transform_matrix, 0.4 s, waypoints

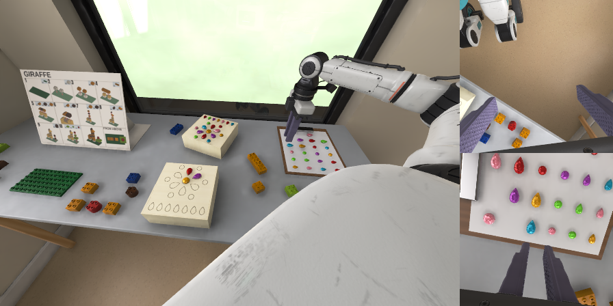R 374 -530 70, 0 1 -100, -76 65 0, 23. L 344 289 299, 0 0 -100, 0 100 0, 128. Base. Head -37 46. Camera 134 -49 469, 55 -42 -72, -61 -80 0
right matrix: -0.649 -0.761 0.001 0.374 -0.761 0.649 0.006 -0.530 -0.005 0.003 -1.000 0.070; gripper: 0.023
left matrix: -1.000 0.000 0.000 0.344 0.000 1.000 -0.002 0.289 0.000 -0.002 -1.000 0.299; gripper: 0.128
base: 0.000 0.000 0.000
head: -0.650 0.801

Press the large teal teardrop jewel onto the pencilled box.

right matrix: -0.689 -0.725 0.004 0.370 -0.725 0.689 0.002 -0.555 -0.005 -0.002 -1.000 0.050
left matrix: -1.000 0.000 0.000 0.345 0.000 1.000 -0.001 0.289 0.000 -0.001 -1.000 0.298
head: -0.649 0.801
